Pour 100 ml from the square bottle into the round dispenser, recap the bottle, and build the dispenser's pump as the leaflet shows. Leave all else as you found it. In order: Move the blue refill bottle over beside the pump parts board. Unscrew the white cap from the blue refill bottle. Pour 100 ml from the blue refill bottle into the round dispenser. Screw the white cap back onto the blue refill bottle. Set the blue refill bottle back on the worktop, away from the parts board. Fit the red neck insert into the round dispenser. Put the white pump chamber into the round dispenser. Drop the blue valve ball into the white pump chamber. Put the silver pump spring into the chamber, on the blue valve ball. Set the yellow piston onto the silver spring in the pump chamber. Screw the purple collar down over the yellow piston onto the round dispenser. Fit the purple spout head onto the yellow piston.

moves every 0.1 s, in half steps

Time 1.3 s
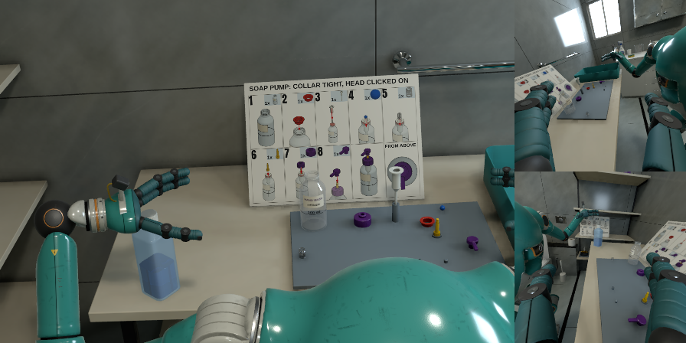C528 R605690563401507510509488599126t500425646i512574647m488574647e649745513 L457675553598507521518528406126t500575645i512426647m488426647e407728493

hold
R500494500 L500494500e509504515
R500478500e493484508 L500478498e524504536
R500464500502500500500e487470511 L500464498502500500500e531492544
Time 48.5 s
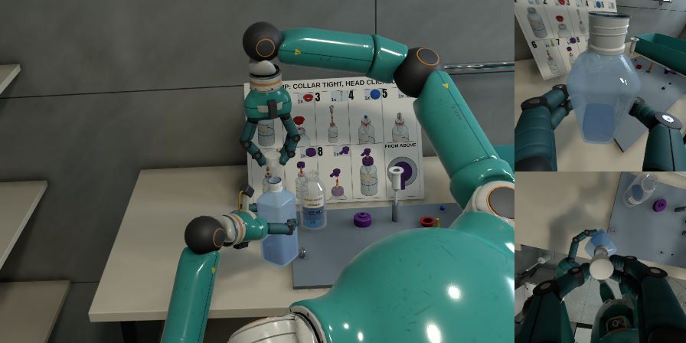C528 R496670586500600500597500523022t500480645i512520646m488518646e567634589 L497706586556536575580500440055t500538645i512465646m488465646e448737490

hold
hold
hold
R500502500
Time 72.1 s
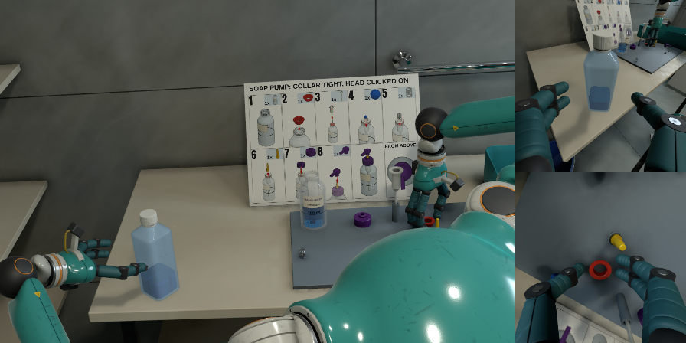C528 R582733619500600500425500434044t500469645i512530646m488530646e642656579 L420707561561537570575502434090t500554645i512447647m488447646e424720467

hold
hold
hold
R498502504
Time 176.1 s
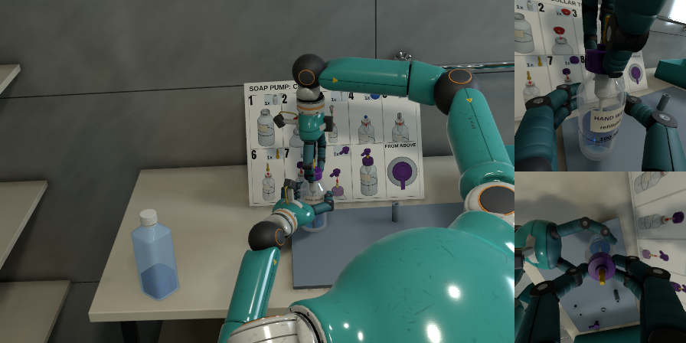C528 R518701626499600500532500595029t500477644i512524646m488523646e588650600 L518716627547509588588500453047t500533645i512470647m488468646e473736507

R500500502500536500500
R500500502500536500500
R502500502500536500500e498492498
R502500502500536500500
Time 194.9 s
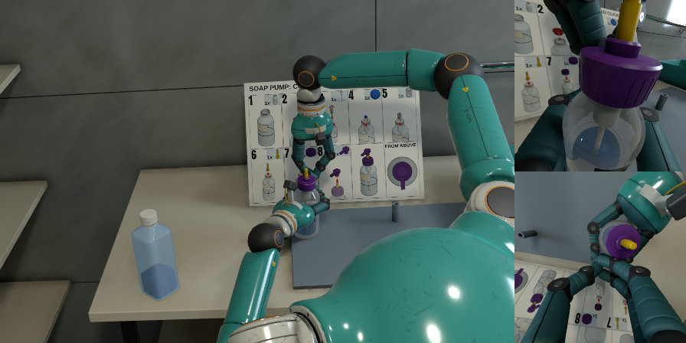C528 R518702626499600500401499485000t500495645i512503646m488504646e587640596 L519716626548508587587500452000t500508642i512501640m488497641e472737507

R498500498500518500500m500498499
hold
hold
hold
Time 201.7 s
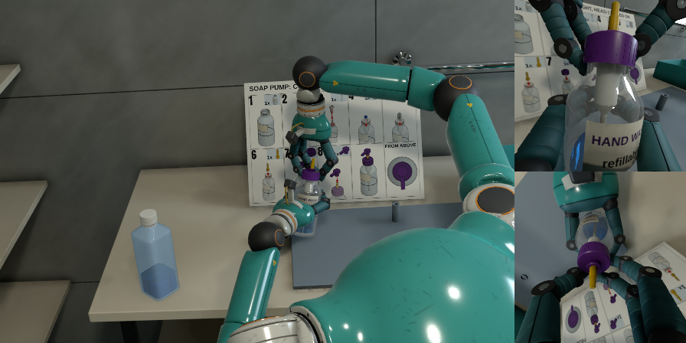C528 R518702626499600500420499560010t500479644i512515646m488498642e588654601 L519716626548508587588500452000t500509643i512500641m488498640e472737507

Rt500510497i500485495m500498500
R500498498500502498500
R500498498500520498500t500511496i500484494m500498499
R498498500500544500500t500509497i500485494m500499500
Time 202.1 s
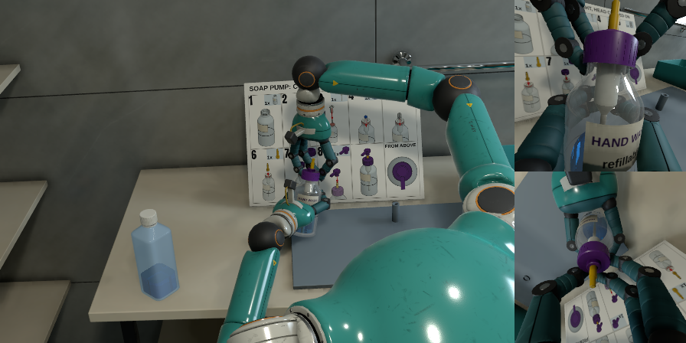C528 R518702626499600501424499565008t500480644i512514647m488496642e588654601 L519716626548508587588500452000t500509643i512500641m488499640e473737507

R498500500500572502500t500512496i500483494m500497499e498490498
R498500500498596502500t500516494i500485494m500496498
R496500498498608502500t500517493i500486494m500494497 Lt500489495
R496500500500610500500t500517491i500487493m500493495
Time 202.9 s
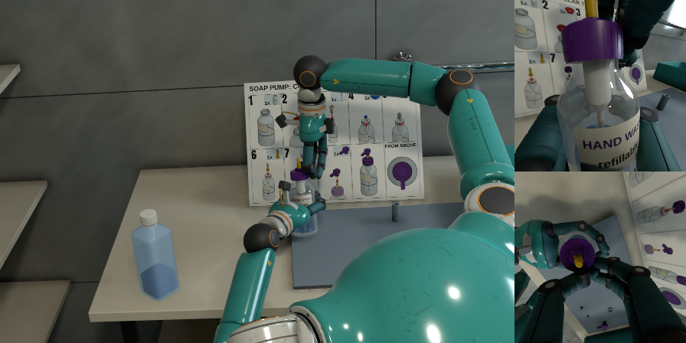C528 R519702626499600500527500596000t500491640i512497640m488494641e589651600 L517717627549508587587496451000t500507642i512497641m488500640e471736507

Rm500485493
Rt500518490i500489494m500485492
Rm500484492
Rt500519490i500488494m500484491 Lm500504498
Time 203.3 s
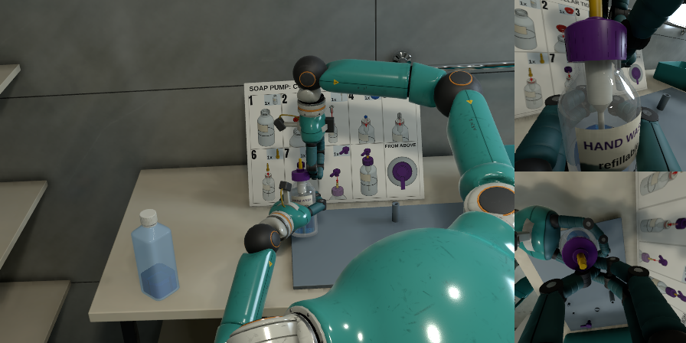C528 R519702626500600500519500598000t500492641i512497641m488494642e589652600 L517717627548508587588497452000t500507642i512497642m488498641e471736507

R500500500500516500500
R500500500500538500500t500520489
R500502500500536500500i500487493
R498502500500518500500m500489491
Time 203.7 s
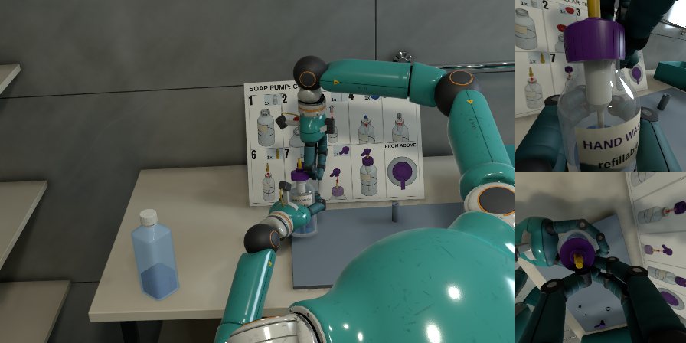C528 R519702626500600500537500593000t500492641i512496642m488493643e589651600 L516718627548508587588497452000t500506641i512496642m488499640e471736507

R498500502500506500500
Rt500520488
hold
Lt500488494i500510497m500505498
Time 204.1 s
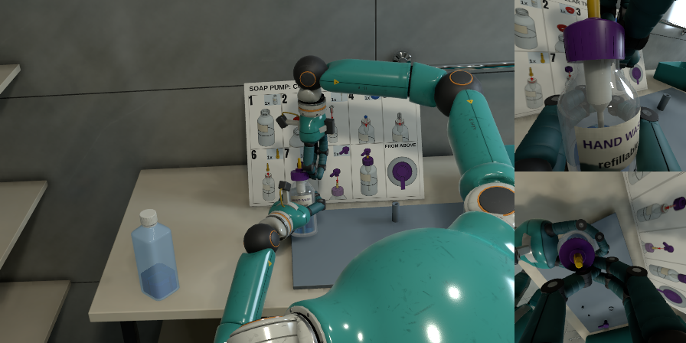C528 R519702626500600500539500592000t500493641i512496642m488494642e589651600 L516718627548508587588497452000t500506641i512496642m488499640e471736507

hold
R500500500500500500500 L500500500500500500500
hold
Rt500519488m500488492
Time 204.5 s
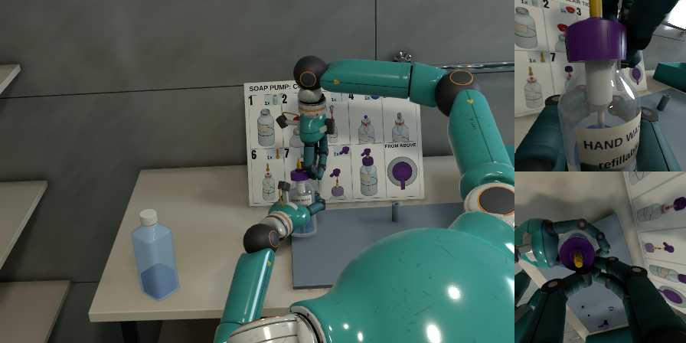C528 R519702625500600500538501592000t500493641i512496642m488494642e589651600 L516718627549508587587496452000t500507642i512496642m488499640e471736507

Rt500518488i500488492m500489492
hold
R506496502t500513492i500492495m500492495
R519486508t500507495i500497498m500497498
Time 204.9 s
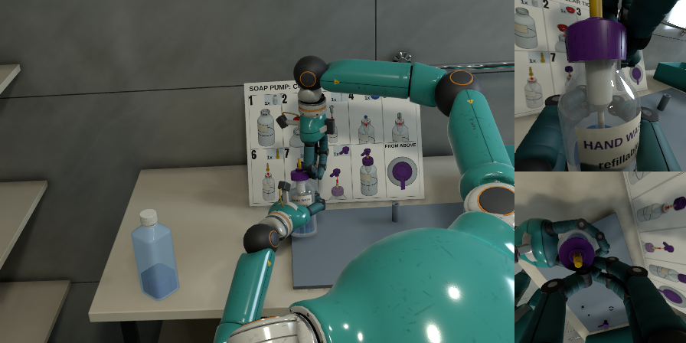C528 R520702626500600500539500592000t500493641i512497642m488495642e589651600 L516718627548508587587496452000t500507642i512496642m488499640e471736507

R525470512t500501499i500501501m500501501
R519450510t500495501i500506503m500506503
R504434504t500489504i500510505m500511505
R484426499t500493503i500508504
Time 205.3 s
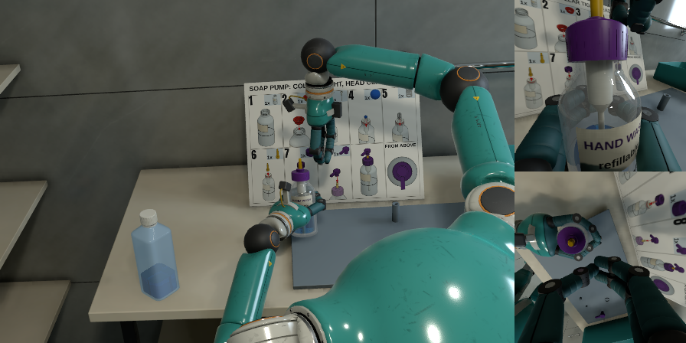C528 R523692628499600499539501592000t500488642i512502645m488500644e591648599 L516718627548508587588497452000t500507642i512496642m488499640e471736507

R472428494
R474442494t500499501i500501501m500502501
R484460495t500501501
R494482498i500499500m500499500
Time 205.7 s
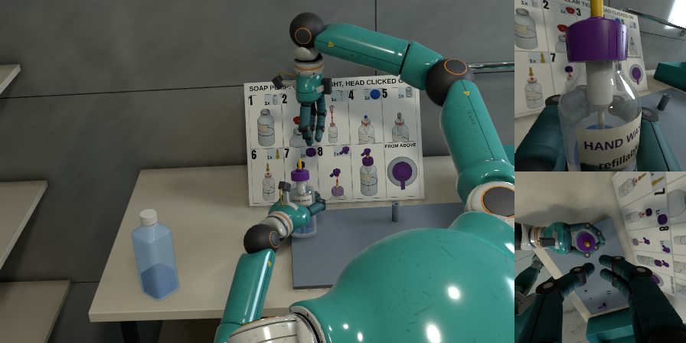C528 R519679626500600499539501592006t500483645i512506647m488507647e583643597 L516718627548508587588497452000t500507642i512496642m488499640e471736507

Rt500502501
Rt500503500
Rt500504500i500499500m500499500
R500500500t500497500i500511500m500511500 L502498502
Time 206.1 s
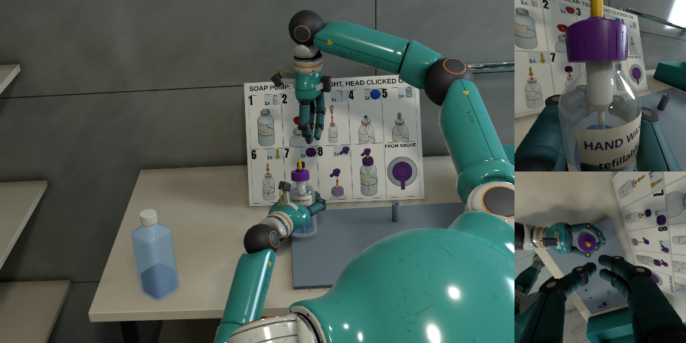C528 R518679626500600499539501592002t500486645i512505647m488506647e583643597 L516718627548508587588497452000t500507642i512496642m488499640e471736507

Rt500488500i500519500m500519500 L505498506502502502500
Rt500480500i500526500m500525500 L509498511504502504500
L509500513504502504500t500488495i500511496
L511498513504504502500
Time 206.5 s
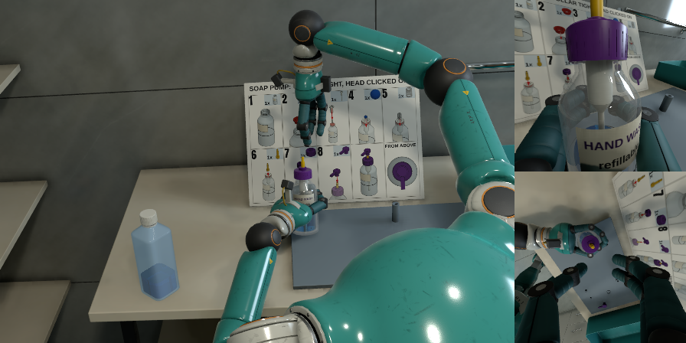C528 R518679626500600499539501592041t500470646i512528647m488528647e583643597 L518717629549507587587500451000t500507642i512496642m488499640e471734509

L511500513504504502500
L509498511504502504500
L509498511506502504500
L511500513
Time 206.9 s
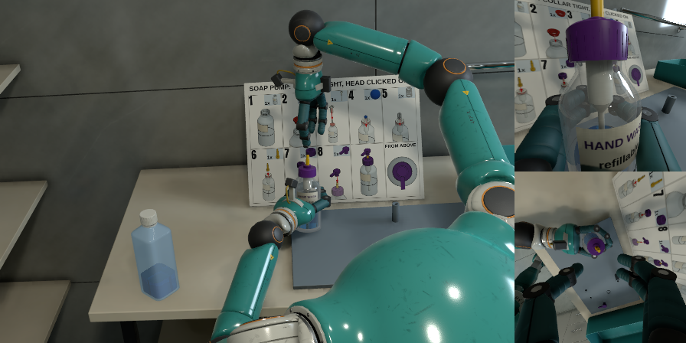C528 R518679626500600499539501592049t500467645i512533647m488532647e583643597 L520717631551505586586503449000t500507642i512497642m488499640e471732511

L511498513504502502500
L511498511504504504500
L509498513504504504500
L509498513504502504500
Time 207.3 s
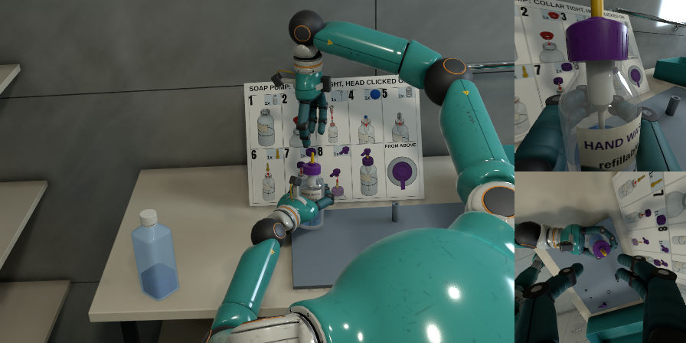C528 R518679626500600499539501592049t500467645i512533647m488532647e583643597 L522717634553503585585507447000t500507642i512497642m488499640e471728514

L511500513504502502500
L509500513504504502500
L507500513504502504500
L507498509504502504500
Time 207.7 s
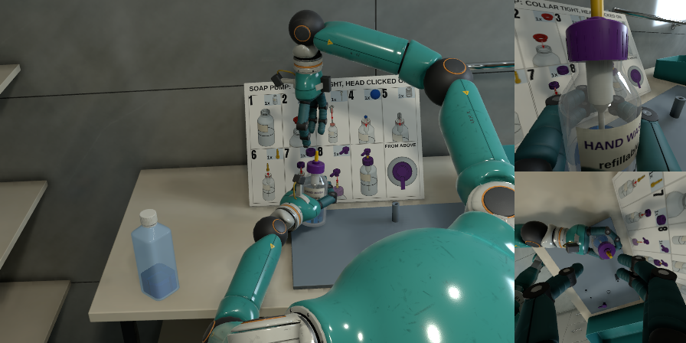C528 R518679626500600499539501592049t500467645i512533647m488532647e583643597 L525717637554502584583511446000t500507642i512497642m488499640e472726517

L506498504
L502498502500500500500
hold
hold
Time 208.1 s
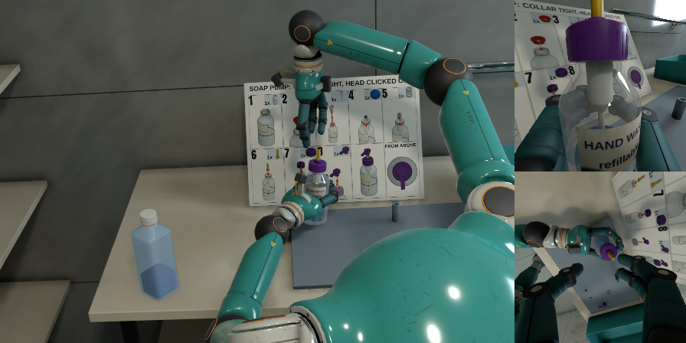C528 R518679626500600499539501592049t500467645i512533647m488532647e583643597 L525717638555501584583512446000t500507642i512497642m488499640e473725517

L498502500
L498504500
L500508500
L502508500
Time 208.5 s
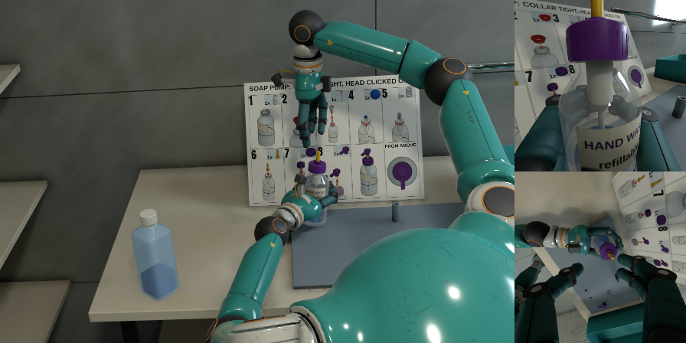C528 R518679626500600499539501592049t500467645i512533647m488532647e583643597 L525718638555501584583512446000t500507642i512497642m488499640e474726517

L500506500
L500506500
L500506500
L500506500
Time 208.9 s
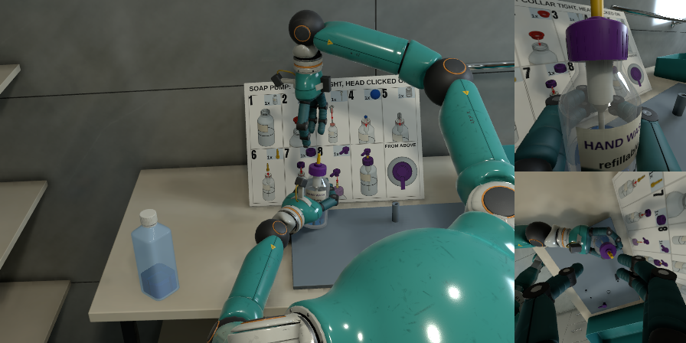C528 R518679626500600499539501592049t500467645i512533647m488532647e583643597 L525719638555501584583512446000t500507642i512497642m488499640e474726517

L500508500
L500500500500500500500
hold
hold
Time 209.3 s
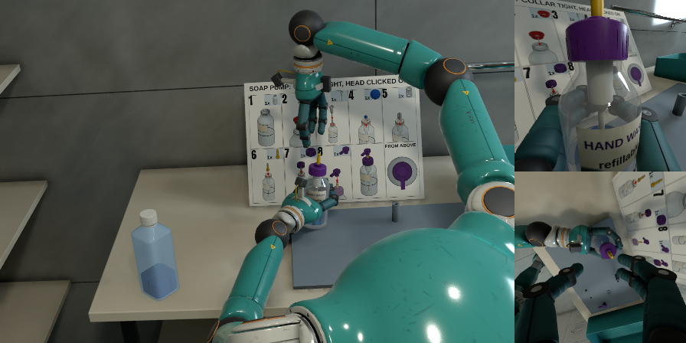C528 R518679626500600499539501592049t500467645i512533647m488532647e583643597 L525719638555501584583512446000t500507642i512497642m488499640e474726517

hold
hold
hold
Lt500490496
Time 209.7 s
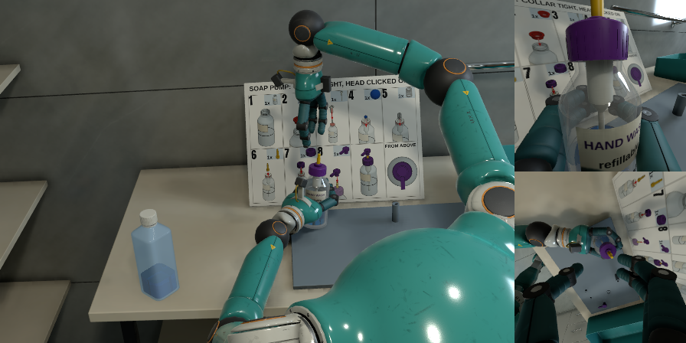C528 R518679626500600499539501592049t500467645i512533647m488532647e583643597 L525719637555501584583512446000t500507642i512497642m488499640e474727517

Lt500495498i500505498m500502499
Lt500501500i500499500m500499500
Lt500501500i500498500m500498500
Lt500502499i500497500m500497500
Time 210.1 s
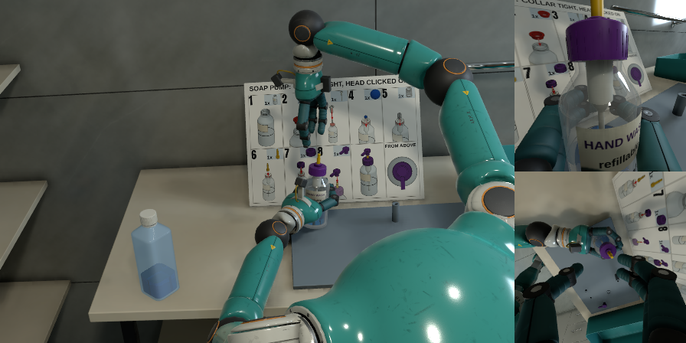C528 R518679626500600499539501592049t500467645i512533647m488532647e583643597 L525719637555501584583512446000t500510643i512494643m488498640e474727517

Lt500503499i500497500m500496500
L500500502t500511501i500488502m500486503
Lt500524502i500474503m500474505
Lt500532502i500465502m500468505
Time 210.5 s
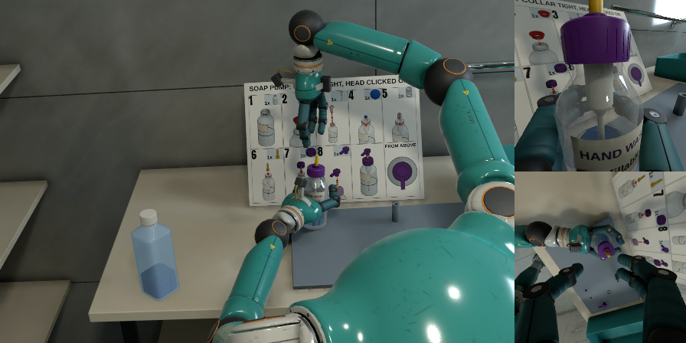C528 R518679626500600499539501592049t500467645i512533647m488532647e583643597 L525719638555501584583512446020t500521644i512483644m488485643e474726517

Lt500529501i500462500m500470503
Lt500516501i500473499
Li500489500
Li500502501m500495500
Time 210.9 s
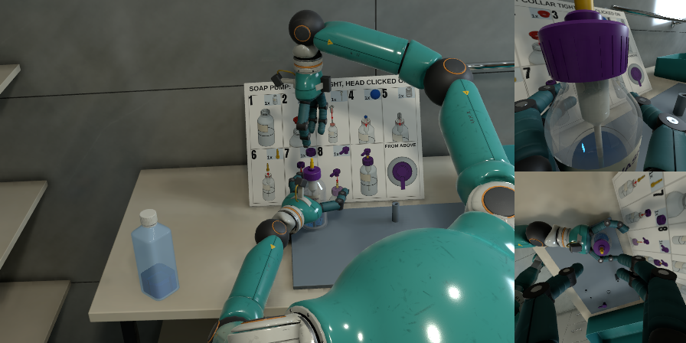C528 R518679626500600499539501592049t500467645i512533647m488532647e583643597 L525719638555501584583512446079t500547645i512447645m488456646e474726517

L498500498i500507501
L498500496i500506501
L496500496
L497500494
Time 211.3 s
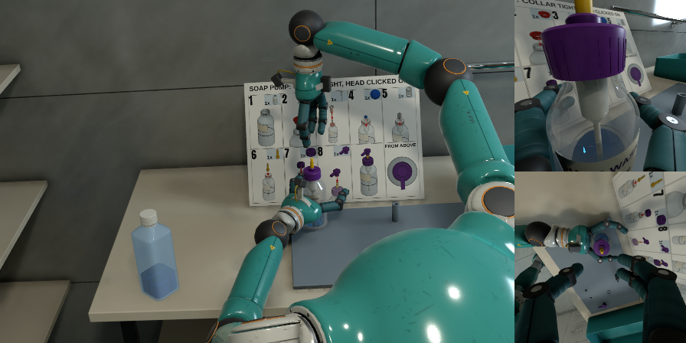C528 R518679626500600499539501592049t500467645i512533647m488532647e583643597 L525719637555501584583512446077t500548645i512453646m488454646e474727516

L497500494
L496500496
L496500496
L497500494
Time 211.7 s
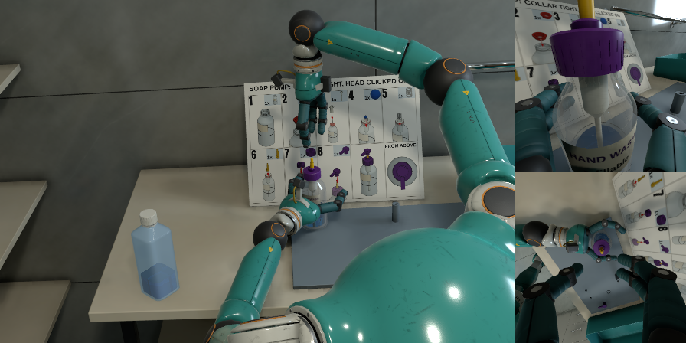C528 R518679626500600499539501592049t500467645i512533647m488532647e583643597 L524719636555501584583512446076t500548645i512454646m488454646e472727515

L497500494
L496500496
L495500494498500500500
L495498492
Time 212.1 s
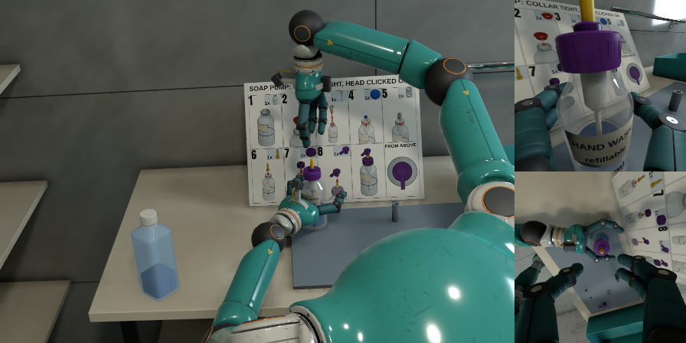C528 R518679626500600499539501592049t500467645i512533647m488532647e583643597 L523719635555501584583512446076t500548645i512454646m488454646e471728514

L495498492496500500500
L495498492496500498500
L493498491
L493496489496500498500
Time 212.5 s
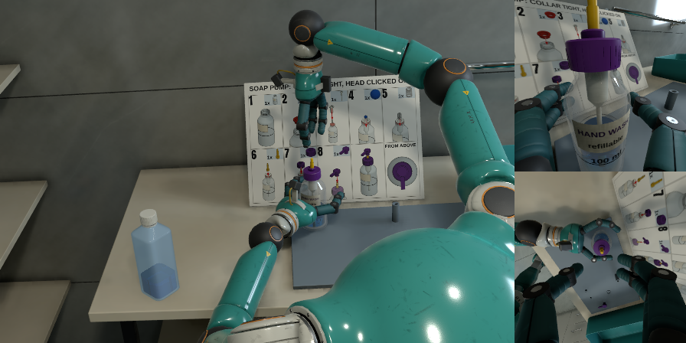C528 R518679626500600499539501592049t500467645i512533647m488532647e583643597 L522719633555502584583510446076t500548645i512454646m488454646e468729513

L493496487
L491496485494500498500
L487496483494500498500
L487496483494500498500
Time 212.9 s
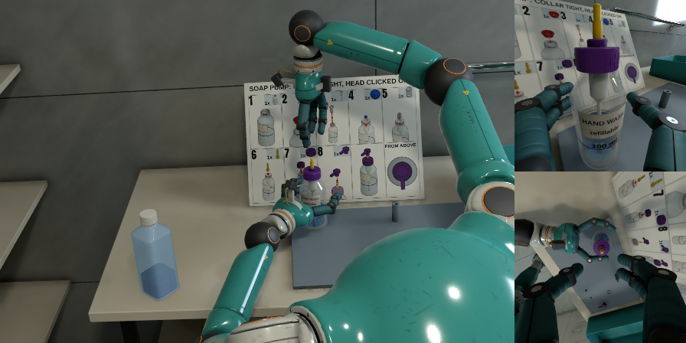C528 R518679626500600499539501592049t500467645i512533647m488532647e583643597 L520718629555505584583506445076t500548645i512454646m488454646e466730511

L489496483494500498500
L489496483494500498500
L487496483494500498500
L487494483494500498500
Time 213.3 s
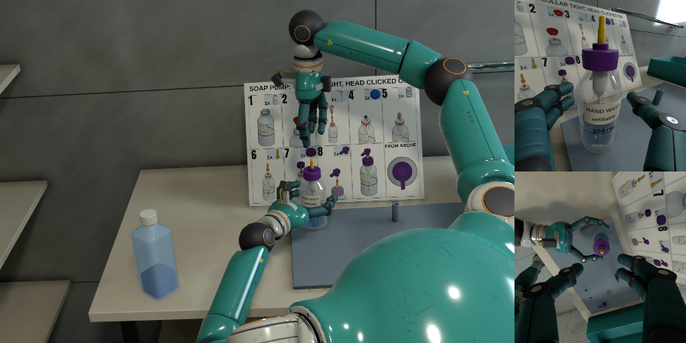C528 R518679626500600499539501592049t500467645i512533647m488532647e583643597 L517717626555508583584502445076t500548645i512454646m488454646e463732508

L491496487496500498500
L495498492
L498500496498500500500
hold
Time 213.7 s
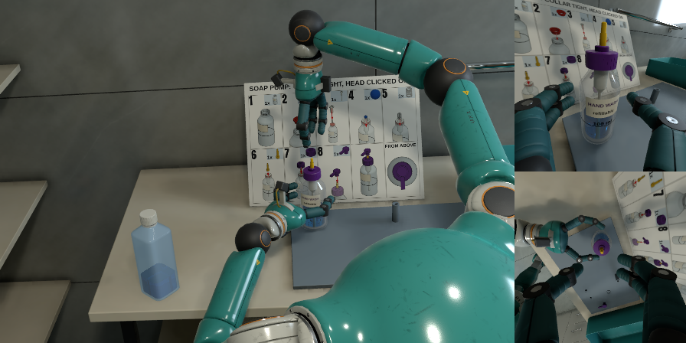C528 R518679626500600499539501592049t500467645i512533647m488532647e583643597 L516717623555509583584500445076t500548645i512454646m488454646e462733506

hold
R500518500 L501498506i500502500m500502500
R498536500 L503498510t500496500i500505500m500505500
R498550502 Li500505500
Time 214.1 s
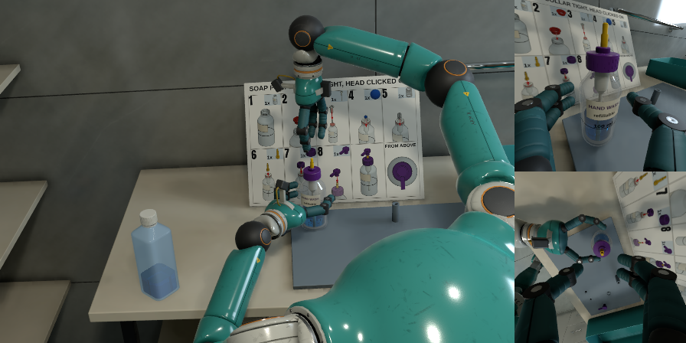C528 R518682626500600499539501592049t500467645i512533647m488532647e584645597 L516716625555509583584500445074t500547646i512456647m488456646e463732507

R498554502 Lt500496500i500505500m500505500
R498548502 Lt500495500i500505500m500505500
R498536502 Li500505500m500505500
R498520500 Lt500495500i500505500m500505500
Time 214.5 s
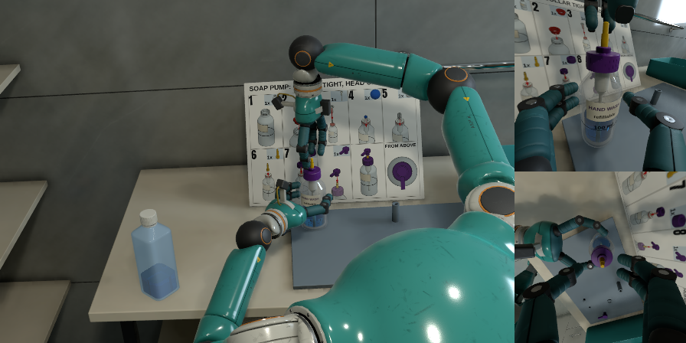C528 R518692627500600499539501592049t500467645i512533647m488532647e585649599 L516716625555509583584500445064t500542646i512461647m488461646e463732508

Lt500495500i500505500m500505500
R500500500 Lt500495500i500505500m500505500
Lt500495500i500501500m500500501
Lt500492498i500506499m500506499
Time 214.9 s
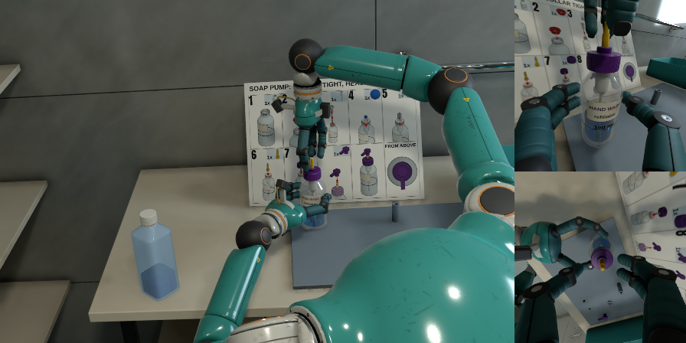C528 R518694627500600499539501592049t500467645i512533647m488532647e585649599 L516716625555509583584500445056t500538646i512464647m488464647e463732508

Lt500483496i500513497m500514497
Lt500476493i500520495m500520495
Lt500477494
R500502500 Lt500476494i500520496m500520496
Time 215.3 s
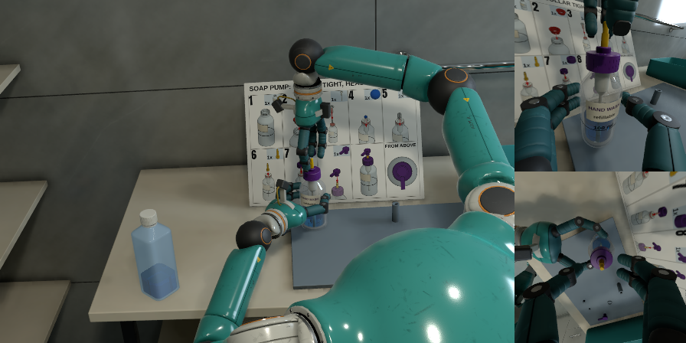C528 R518694627500600499539501592049t500467645i512533647m488532647e585649599 L516716625555509583584500445053t500535645i512466646m488465646e463732508

R500516500
R500530500
R500536502
R500534502
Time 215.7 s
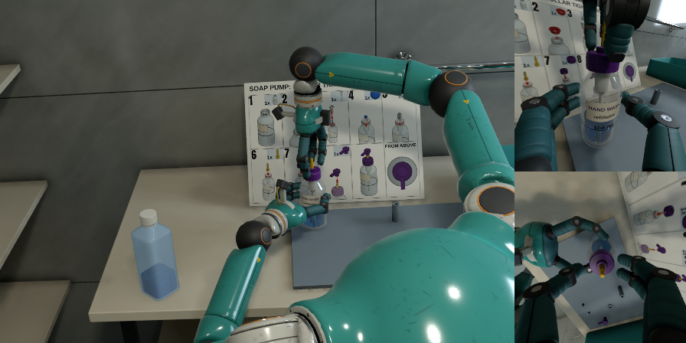C528 R518699627500600499539501592049t500467645i512533647m488532647e586652600 L516716625555509583584500445053t500536645i512466646m488466646e463732508

R500522500
hold
hold
hold
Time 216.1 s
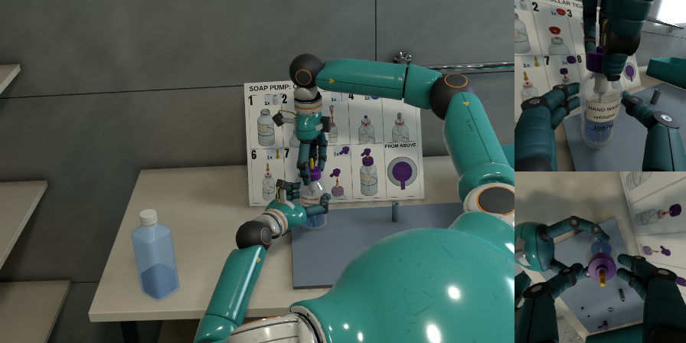C528 R518702627500600500539501592049t500467645i512533647m488532647e586653600 L516716625555509583584500445053t500536645i512466646m488466646e463732508

Rt500505500i500494499m500494499
hold
Rt500505500
Rt500505500i500495500m500495500
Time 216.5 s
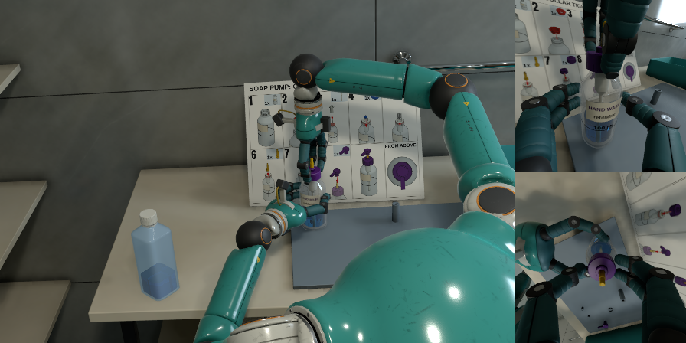C528 R518702627500600500539501592039t500471646i512528646m488527646e586653600 L516716625555509583584500445053t500536645i512466646m488466646e463732508

Rt500505500i500496500
Rt500505500i500496500m500499500
Rt500502500i500499500m500501500
Rt500511497i500492498m500491498
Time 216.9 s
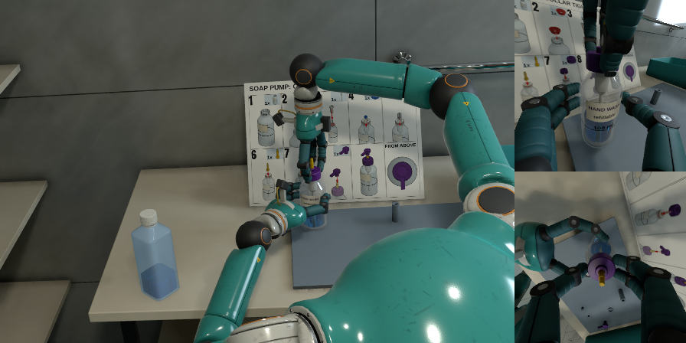C528 R518702627500600500539500592034t500475646i512525647m488526647e586653600 L516716625555509583584500445053t500536645i512466646m488466646e463732508

Rt500522491i500483494m500481494
Rt500531485i500475491m500474491
hold
Rm500475491
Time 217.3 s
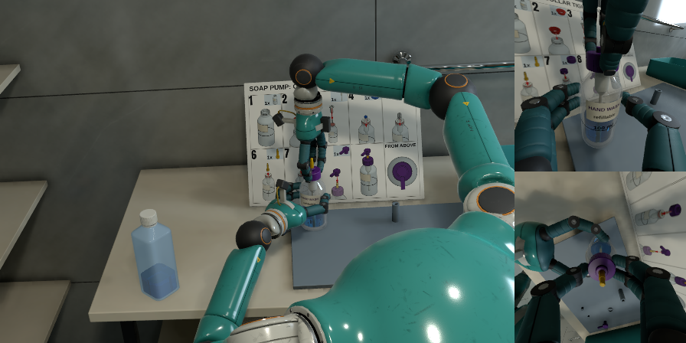C528 R518702627500600500539500592029t500477645i512524646m488524646e586653600 L516716625555509583584500445053t500535645i512466646m488466646e463732508

Ri500476491
hold
hold
R500498500500516500500
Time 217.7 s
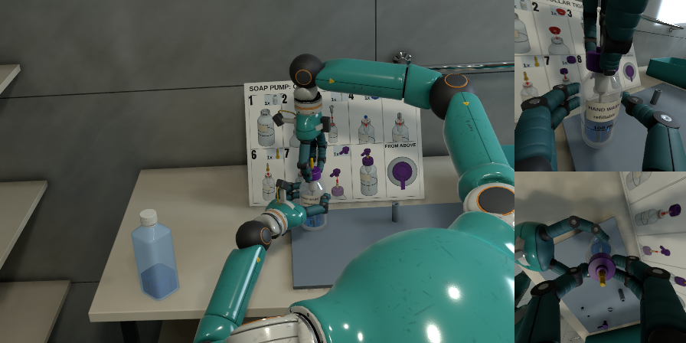C528 R518702627500600500539500592029t500477645i512524646m488524646e586653600 L516716625555509583584500445053t500535645i512466646m488466646e463732508

R500498500500530500500
R500500500500536500500
R500500500500536500500e502490496
R500500500500490500500 L500500500i500521495m500522495
